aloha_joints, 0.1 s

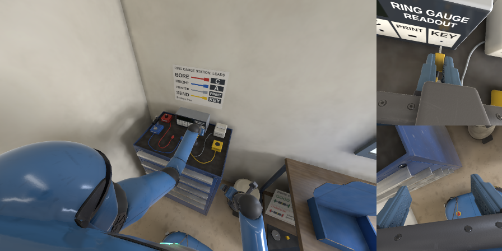R joints -27 -11 132 -2 -93 -140, 407 -60 69, 43 17 -89, -18 -95 -27, 94. L joints 3 30 70 -1 -56 1, 763 255 57, 68 5 -73, 7 -100 0, 15. Torso joints 796. Base. Camera 105 37 767, 66 32 -68, 44 -90 0
[0.055, 0.519, 1.219, -0.009, -0.985, 0.014, 0.16, -0.471, -0.195, 2.298, -0.043, -1.624, -2.443, 1.00, 0.796, 0.000, 0.000, 0.000]

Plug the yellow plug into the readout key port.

[0.055, 0.534, 1.193, -0.009, -0.975, 0.014, 0.00, -0.471, -0.194, 2.297, -0.043, -1.624, -2.443, 1.00, 0.796, 0.000, 0.000, 0.000]
